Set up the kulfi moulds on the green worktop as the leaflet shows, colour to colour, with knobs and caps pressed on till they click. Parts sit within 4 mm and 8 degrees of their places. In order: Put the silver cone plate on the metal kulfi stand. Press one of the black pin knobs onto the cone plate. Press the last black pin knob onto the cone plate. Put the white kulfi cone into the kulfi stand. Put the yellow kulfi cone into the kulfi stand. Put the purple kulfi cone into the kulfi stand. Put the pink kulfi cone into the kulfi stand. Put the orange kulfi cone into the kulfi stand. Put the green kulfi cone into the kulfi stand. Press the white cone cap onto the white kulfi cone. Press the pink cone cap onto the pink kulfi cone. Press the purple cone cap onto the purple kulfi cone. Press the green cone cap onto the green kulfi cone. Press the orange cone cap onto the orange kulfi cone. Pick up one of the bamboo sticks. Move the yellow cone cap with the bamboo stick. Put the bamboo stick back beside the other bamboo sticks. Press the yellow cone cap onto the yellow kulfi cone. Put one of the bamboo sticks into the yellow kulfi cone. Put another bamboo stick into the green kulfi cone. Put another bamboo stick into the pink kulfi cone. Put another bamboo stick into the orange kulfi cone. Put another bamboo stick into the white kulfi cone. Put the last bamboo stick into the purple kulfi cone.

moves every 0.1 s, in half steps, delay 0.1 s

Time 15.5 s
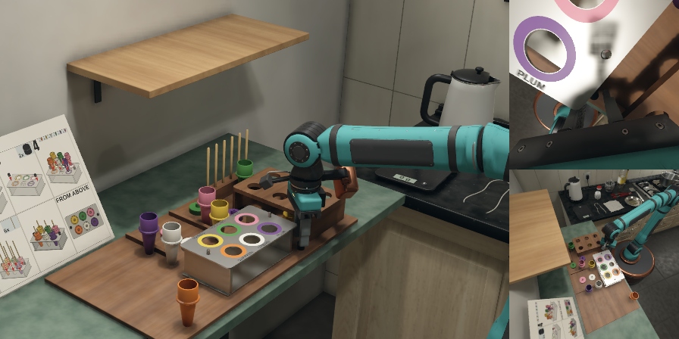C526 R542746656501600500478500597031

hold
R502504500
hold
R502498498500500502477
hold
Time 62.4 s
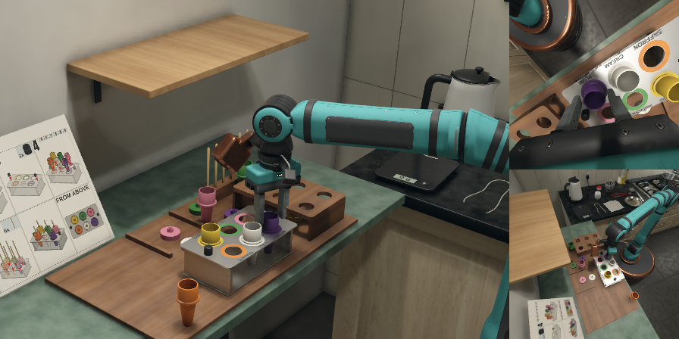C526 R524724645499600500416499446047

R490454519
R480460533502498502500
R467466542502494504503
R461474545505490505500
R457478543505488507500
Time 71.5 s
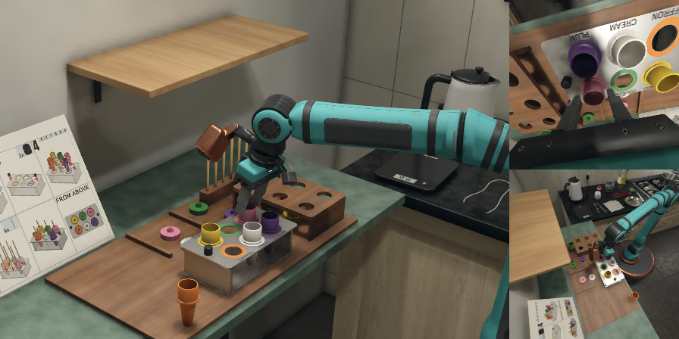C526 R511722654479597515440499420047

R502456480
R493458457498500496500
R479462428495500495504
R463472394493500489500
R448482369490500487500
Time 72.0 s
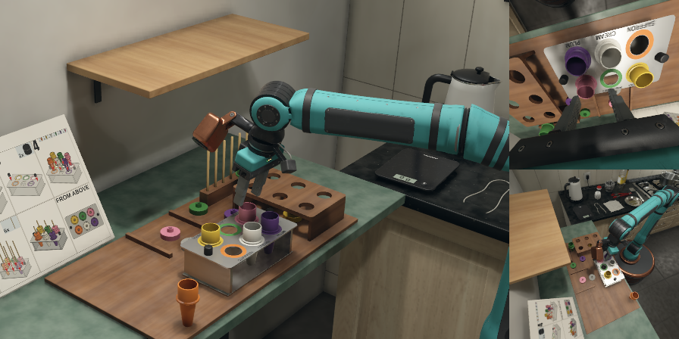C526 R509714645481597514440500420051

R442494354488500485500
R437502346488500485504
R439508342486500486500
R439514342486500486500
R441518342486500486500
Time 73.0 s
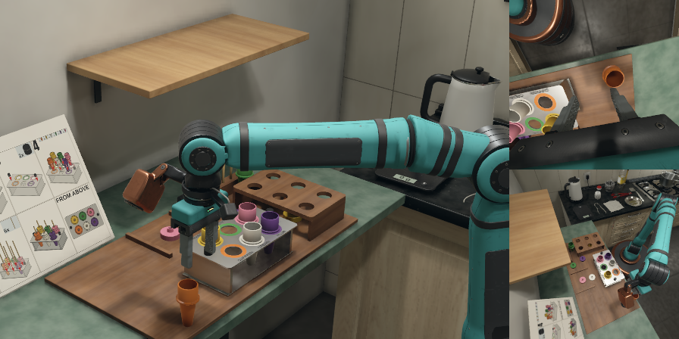C526 R487719589499600502440501420058

R482516448
hold
hold
hold
hold
hold
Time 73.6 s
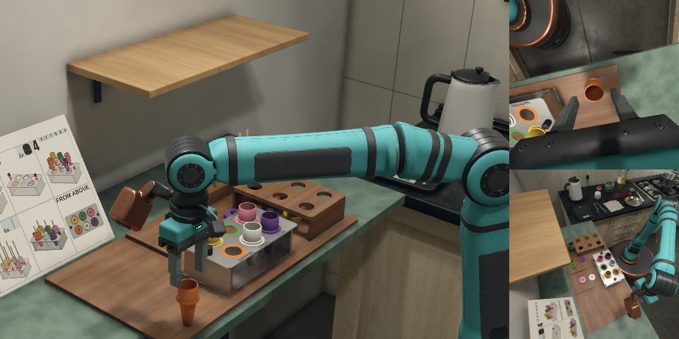C526 R484722580500600500440500420058

hold
R504522500
R504544500
R504558500
R504552500
R504534500
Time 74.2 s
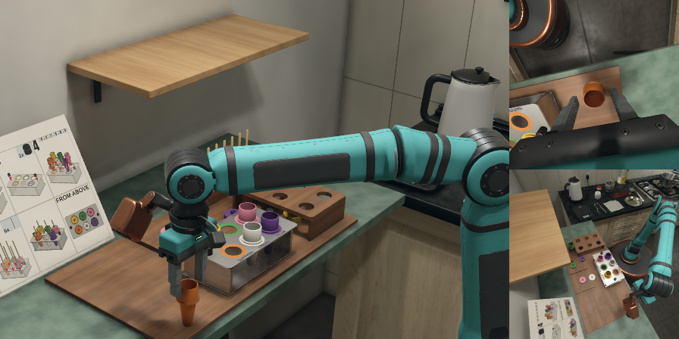C526 R484730580500600500440500420058

hold
hold
R502498500
R502496500500500500475
hold
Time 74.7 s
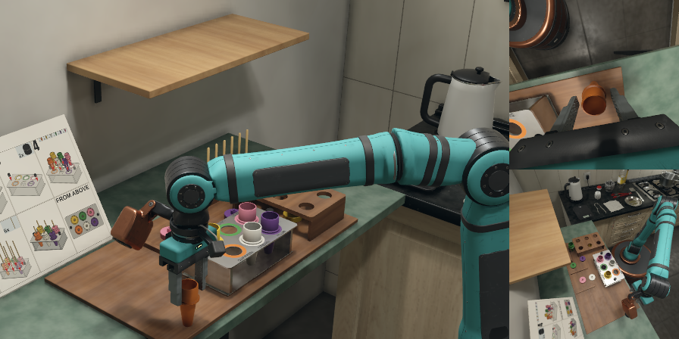C526 R484732580500600500440500420045

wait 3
R502498500500500500495
hold
hold
R504484500
R504468502
R509448509
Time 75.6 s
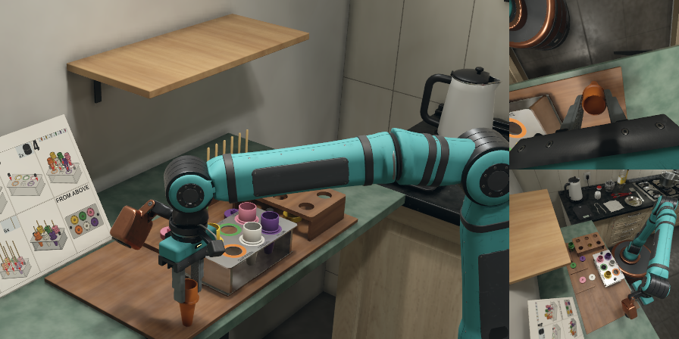C526 R484731580500600500440500420037

R515432520
R525412541
R538394564
R548392585
R556402596
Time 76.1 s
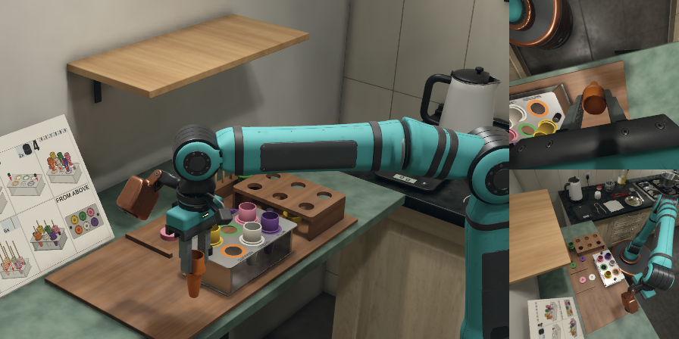C526 R489714589500600500440500420037

R551432589
R546458577
R538482564
R535496560
R543510571
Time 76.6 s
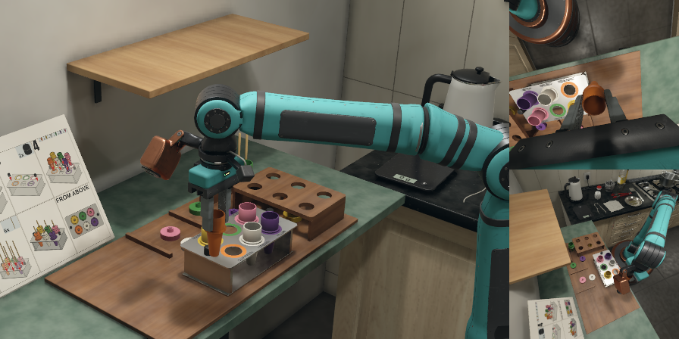C526 R497706605500600500440500420037

R548522583
R548530583
R541530570
R527522543
hold
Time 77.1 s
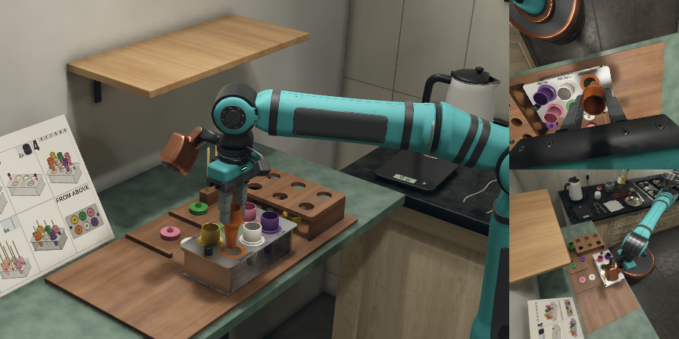C526 R504711619500600500440500420037

hold
hold
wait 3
R502514500500500502500
R502532500
R504554500
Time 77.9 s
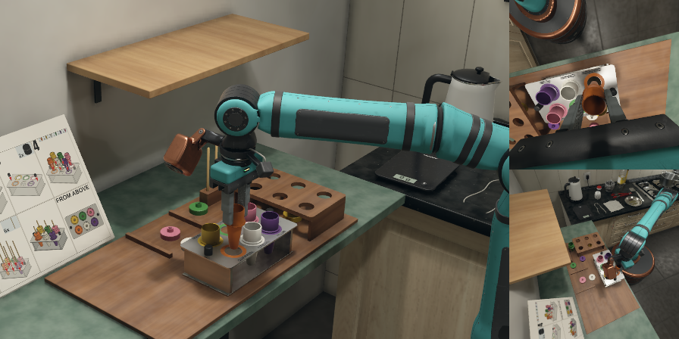C526 R505712620500600500440500420037

R504564500
R504566500
R504560500
R502546500
R502532500
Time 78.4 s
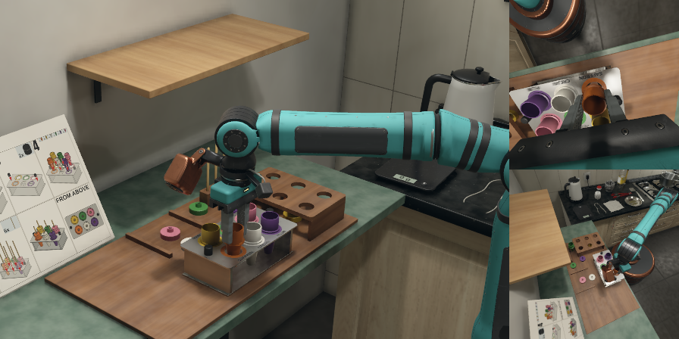C526 R505724620500600500440500420037

R502518500
hold
hold
hold
hold
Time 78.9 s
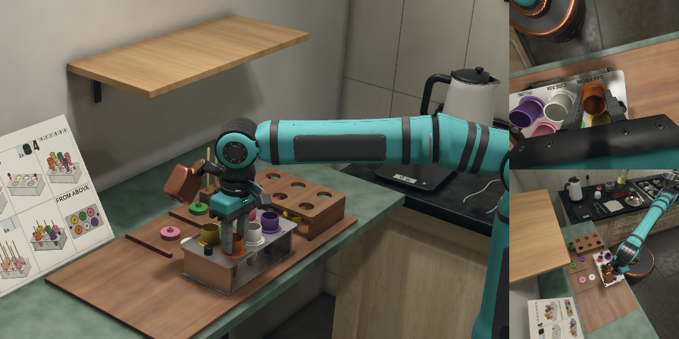C526 R505729620500600500440500420037

R504498500500500500510
hold
hold
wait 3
R502476500
R502458500
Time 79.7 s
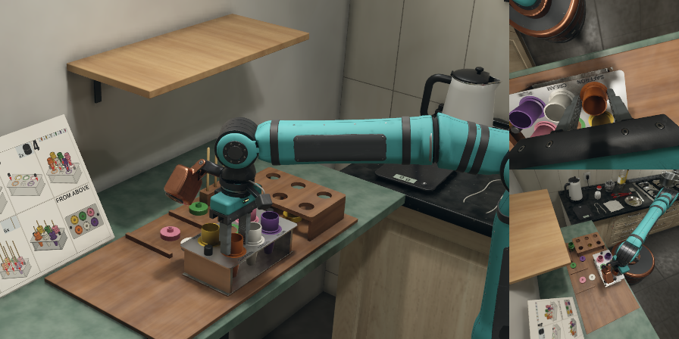C526 R505729620500600500440500420047

R502444500
R504446502
R505452505500500502500
R506456515500500504500
R509450537503500506500
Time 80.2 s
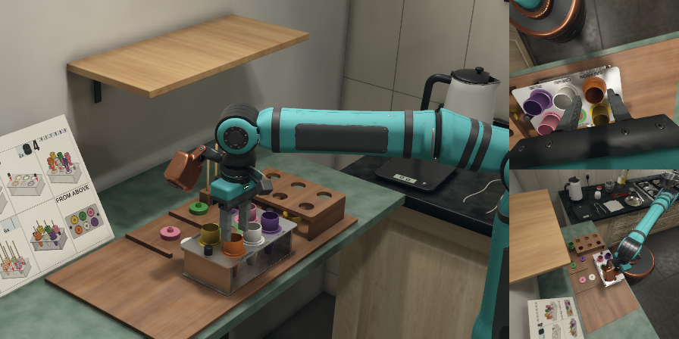C526 R505720621499600500440500420047

R514442565507500509503
R520440598512500513500
R527444628514500516503
R534452647517500520500
R537460657517500522500
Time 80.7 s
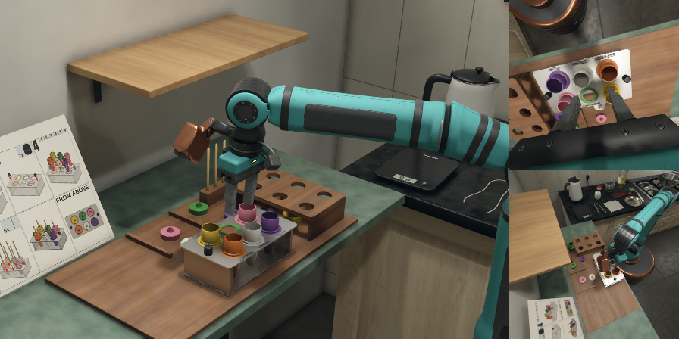C526 R507710634493600504440499420051

R537468661519500522500
R538474663519500522503
R536480663521500522500
R536484665521500522500
R536488665521502522500
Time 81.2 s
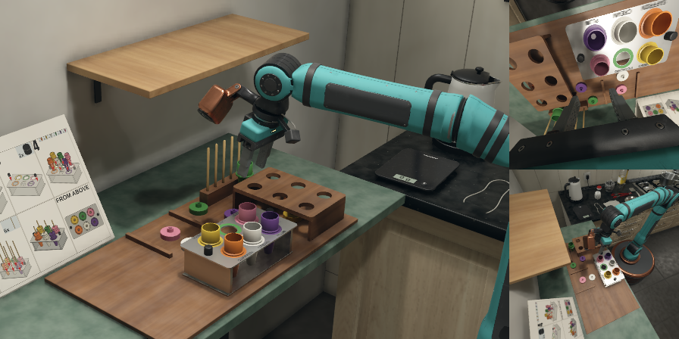C526 R513704668477596516440499420054

R536494665521502522503
R531504659519502520500
R524516650518500518500
R510536630514500514500
R493556608512500513500
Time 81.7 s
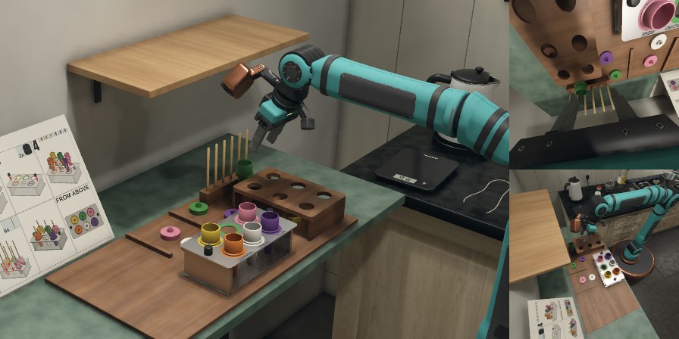C526 R518704697465590526440499420057

R479570579
R470576556
R470572538
R473564525
R484542516
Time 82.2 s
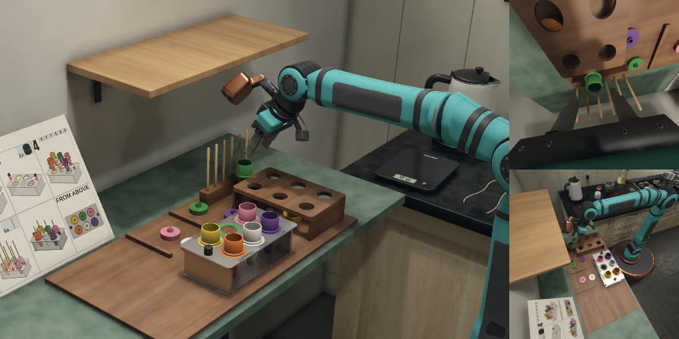C526 R514718714460587530440500420057

hold
R498506502
hold
hold
hold
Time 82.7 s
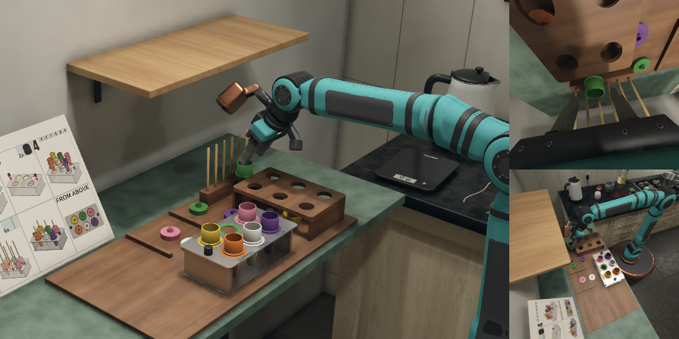C526 R512722715460587530440500420057

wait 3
R502498498
hold
hold
R492520503
R483540510
R478552515
R480546515
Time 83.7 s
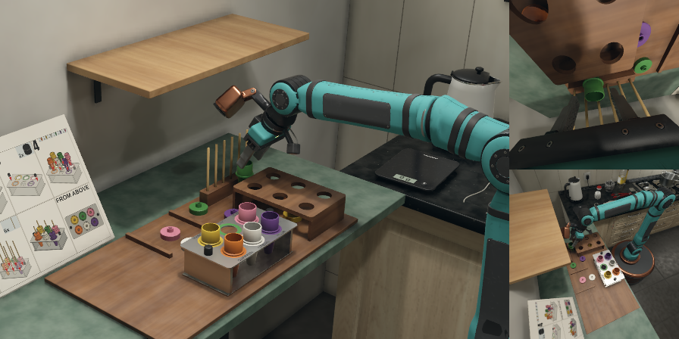C526 R510727716460587530440500420057

R487528510
hold
hold
hold
R502496498502500500476
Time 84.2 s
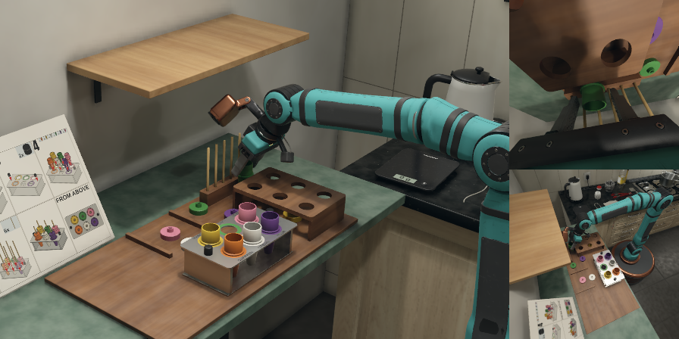C526 R508731718460587530440500420057

hold
hold
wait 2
R502498500500500502495
hold
hold
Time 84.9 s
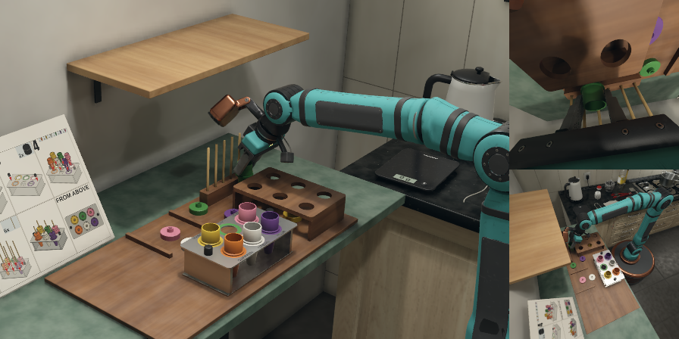C526 R508731717460586531440501420037

hold
R502484498
R504468500
R504448500504500502500
R504430503515498504500
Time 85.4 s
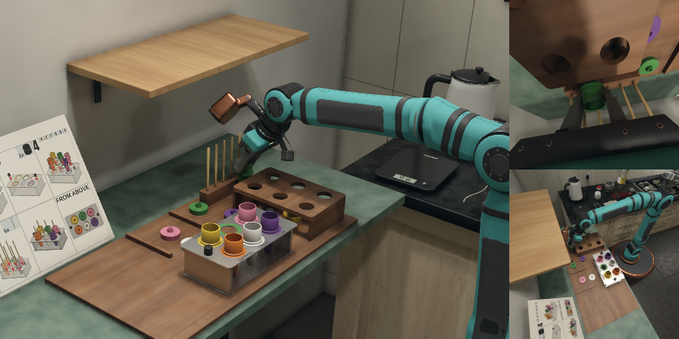C526 R508728718460586531440500420037

R507410509536494512500
R509390511555492522500
R513374492568492526500
R513368460566494526500
R510384416545500521500
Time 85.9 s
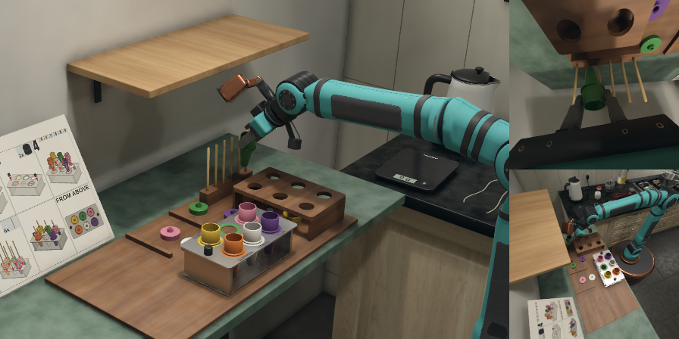C526 R509710719450570551442516420037

R508408382518506516500
R503428361495510509500
R502436353482512504500
R502432351480512498500
R500428353481514494500
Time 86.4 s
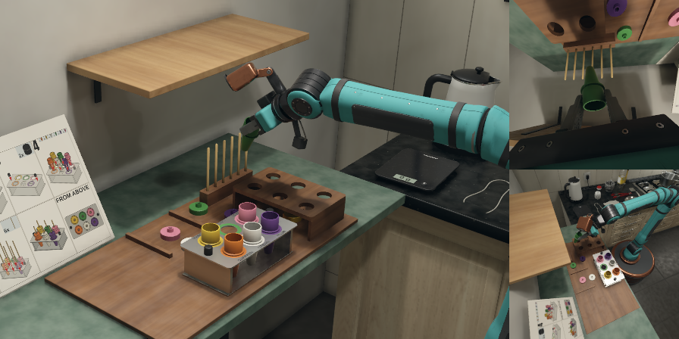C526 R511692692448562559436517425037

R501424355485514492500
R497430355485512490500
R489466354480508488500
R479510358474502487500
R467566373470496485500
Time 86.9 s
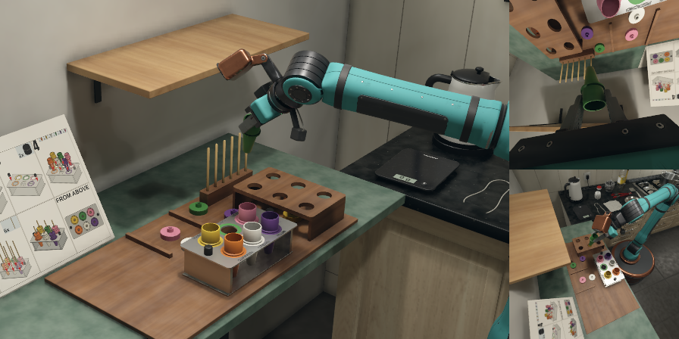C526 R510682664456571555431513429037

R461604394466490488500
R459626410466486488500
R465628424469486490500
R470610435473488491500
R476586451479490494500
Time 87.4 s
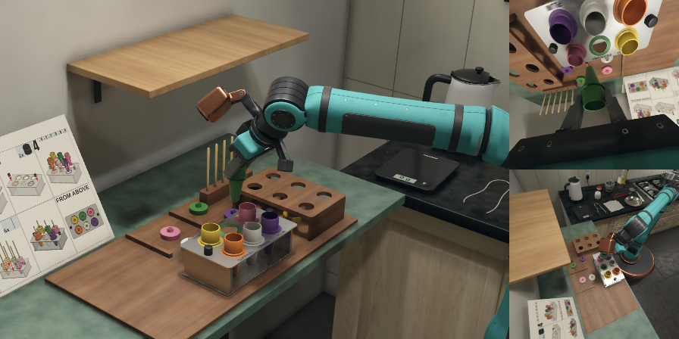C526 R502704646460584537437504422037

R486552469485494496500
hold
hold
hold
hold
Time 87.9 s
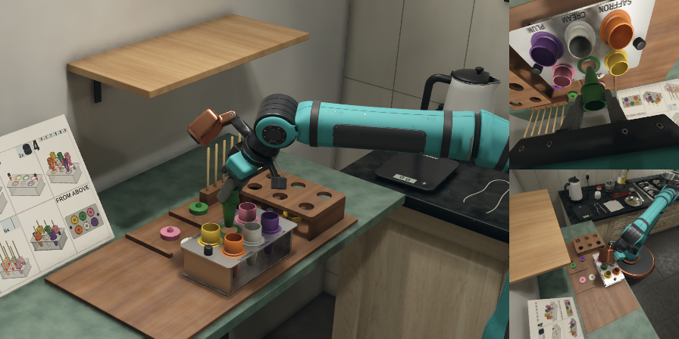C526 R500710642460587530439500420037

R502498500
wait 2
R504514500500500502500
R506532499
R506554499498500502500
R504566500
R502568500
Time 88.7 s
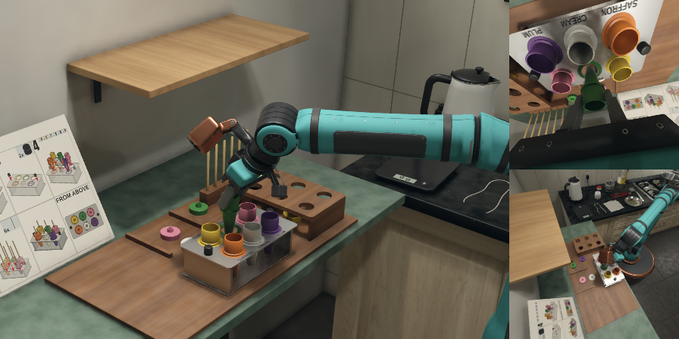C526 R501716642460586530439499420037

R502562500
R504548500
R504534500
R504520500
hold
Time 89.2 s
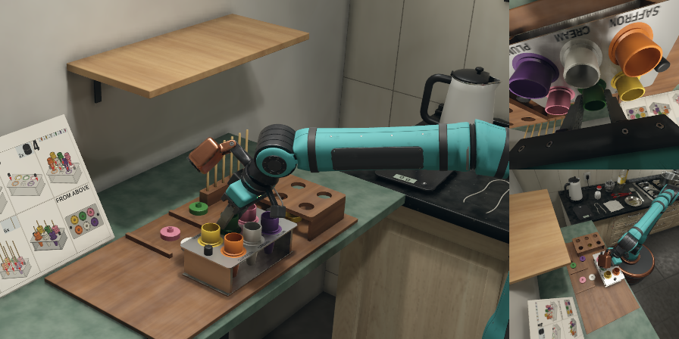C526 R501727642460587530439499420037

hold
hold
hold
R502498500500500500510
hold
hold
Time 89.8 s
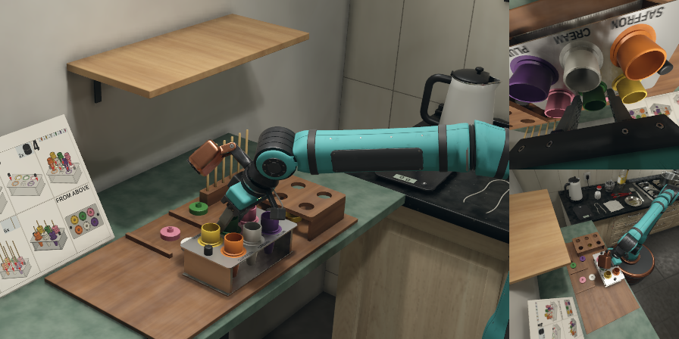C526 R501728643460587530439499420047

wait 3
R507478495
R511458493
R513444490
R513444490
R503454496500500498500
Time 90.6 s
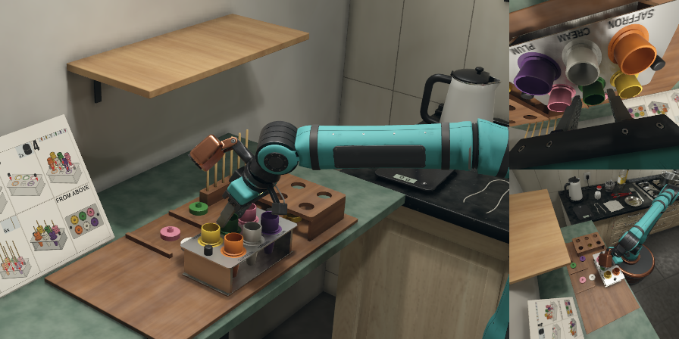C526 R502722642460587530439499420047

R494462499498500496497
R481472508493500491500
R470484518490500487500
R462496523488500483500
R457512525485500480493
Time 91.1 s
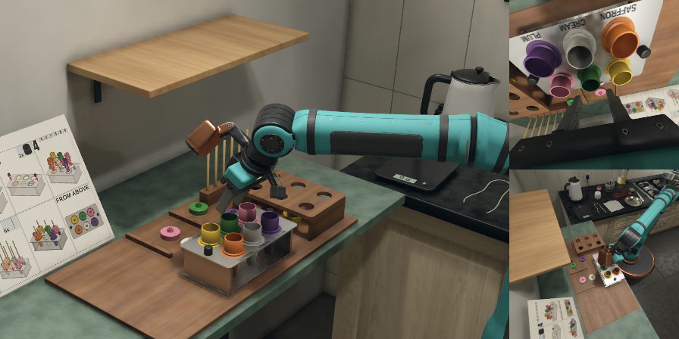C526 R499716643464589527439499420044

R453534524479500474500
R450552522476500469497
R454556520476500469500
R461552515479500472496
R464554516479500472500
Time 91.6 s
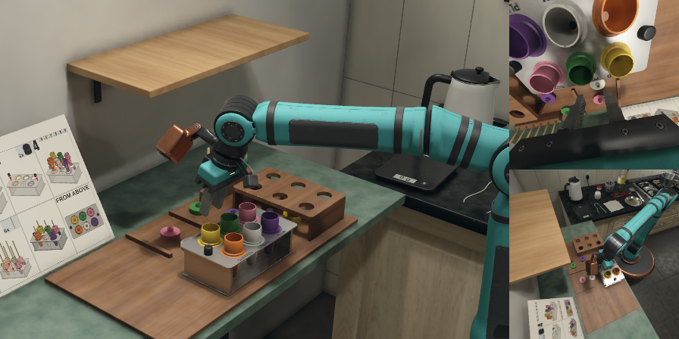C526 R489724647482597514439500420030

R460562519479500472500
R458564523481498474500
R465558524485500480500
R482536516491500489500
R493516509
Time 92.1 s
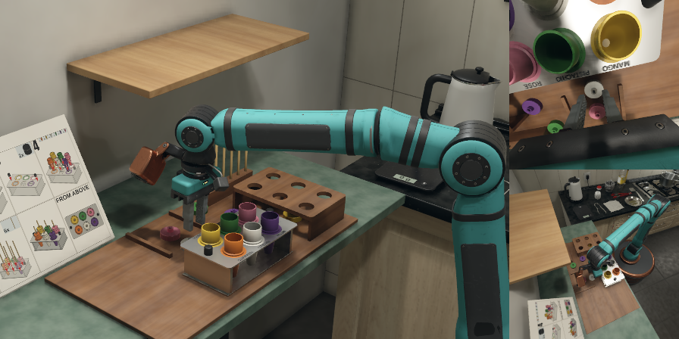C526 R481736651499600501440500420030

hold
hold
hold
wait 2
R502516500
R504534502500500498500
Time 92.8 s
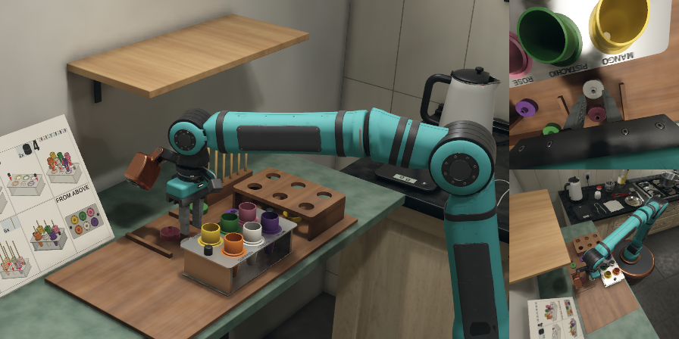C526 R481738652500600500439500420030

R504544502
R504540502
R504526500
hold
hold
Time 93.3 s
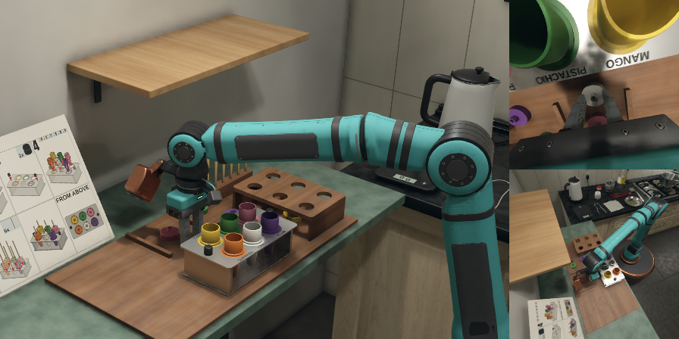C526 R481745652501600500439500420030

hold
R502496500500500502477
hold
hold
hold
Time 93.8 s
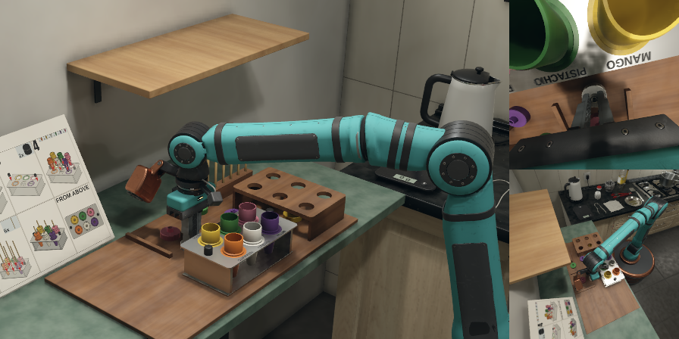C526 R481745652500600500439500420013

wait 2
R502484500
R502468500
R505446495
R511428493
R522400483
R534378478
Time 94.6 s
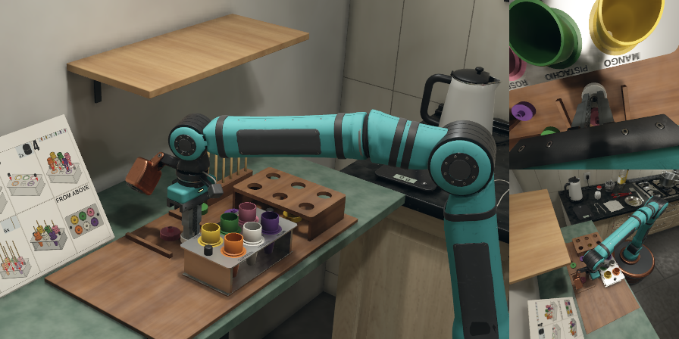C526 R481738651500600500439500420013

R547372468
R554384465
R554420467
R551450472
R555478469
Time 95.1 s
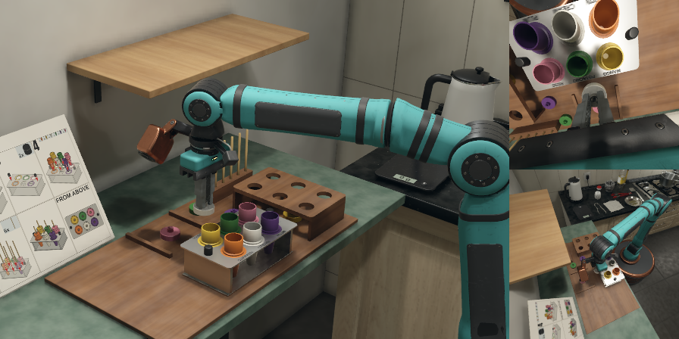C526 R490716646500600500439500420013

R562490466
R566496464
R564496464
R560498467
R562498464
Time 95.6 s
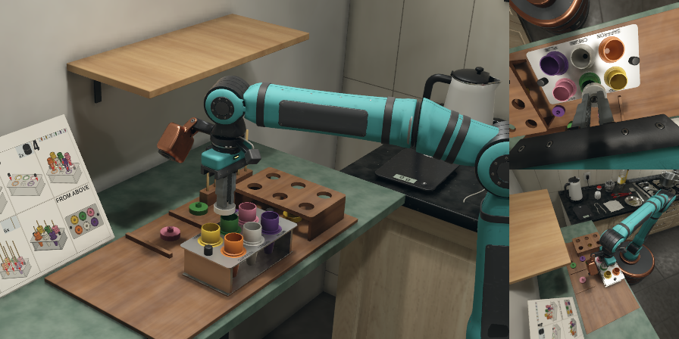C526 R500715640500600500439500420013

R562498464
R560496467
R544498477
hold
hold
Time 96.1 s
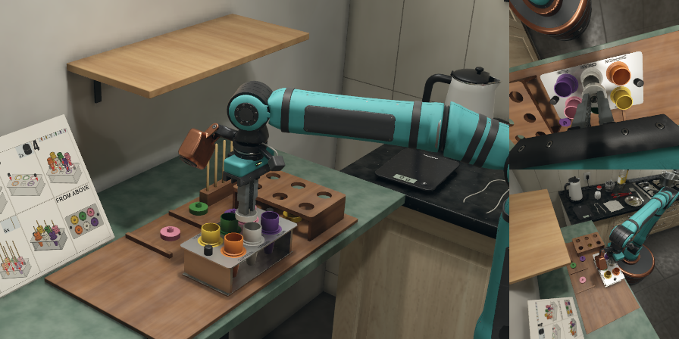C526 R512715634500600500439500420013

R504496498
R504496498
hold
hold
hold
hold
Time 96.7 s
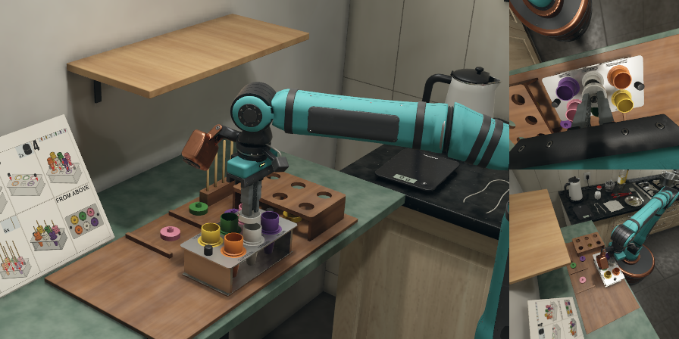C526 R512715633500600500439500420013

R506502497
R510508497
R511512495502500500500
R513514494
R509514495
R508516497
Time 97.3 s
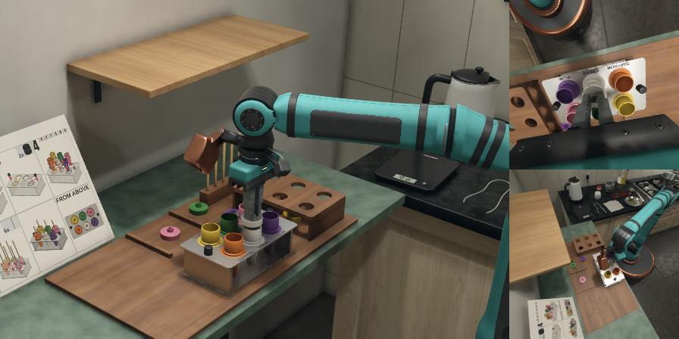C526 R514718632500600501439501420013

R504514500
R504514500
R504512500
R504510500
R502506500
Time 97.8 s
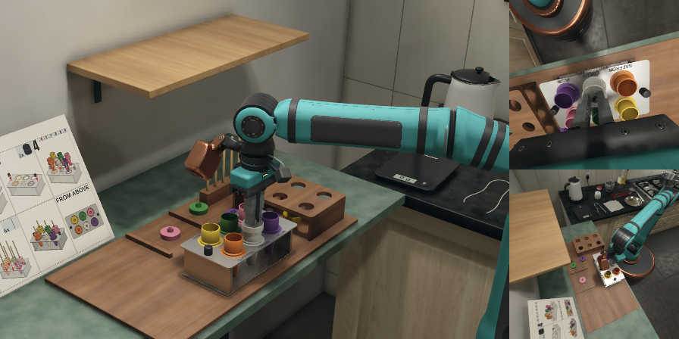C526 R514721632500600501439501420013

hold
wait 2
R504502500
R504508500
R504512500
R502514500
